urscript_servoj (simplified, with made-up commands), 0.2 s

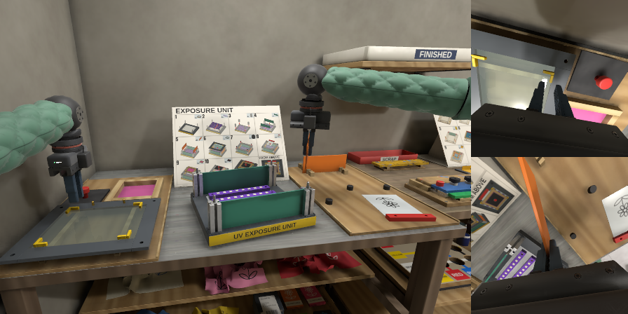R joints 30 54 -34 103 58 -97 82, 722 -450 152, 1 -2 -100, -78 -62 0, 3. L joints 48 15 -40 63 37 -96 91, 949 162 74, 0 1 -100, 91 -41 0, 20. Torso joints 827. Base. Camera 213 161 353, 80 -54 -28, -56 -83 0
right: servoj([0.5166, 0.9397, -0.5918, 1.7962, 1.0185, -1.6933, 1.4272])
right: rq_move(247)
left: servoj([0.8293, 0.2642, -0.6900, 1.1080, 0.6454, -1.6810, 1.5964])
left: rq_move(208)
set_torso([0.827])
set_base([0.000, 0.000, 0.0000])

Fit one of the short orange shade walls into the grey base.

right: servoj([0.5347, 0.9319, -0.6538, 1.8944, 1.0241, -1.7064, 1.2245])
right: rq_move(254)
set_base([0.000, 0.000, 0.0001])
